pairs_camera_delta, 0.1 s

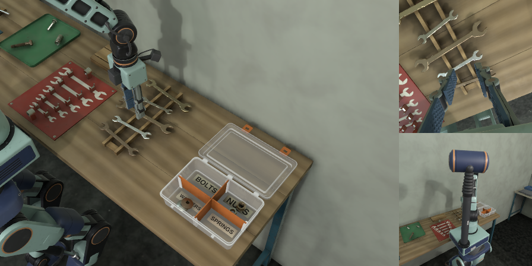R -188 -76 1241, 1 63 78, 64 60 -49, 40. Base. Camera 1851, 0 -62 -79

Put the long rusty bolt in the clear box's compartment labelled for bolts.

position x=-27 y=-39 z=+31 rotation rx=+0.5 ry=+1.2 rz=+1.9
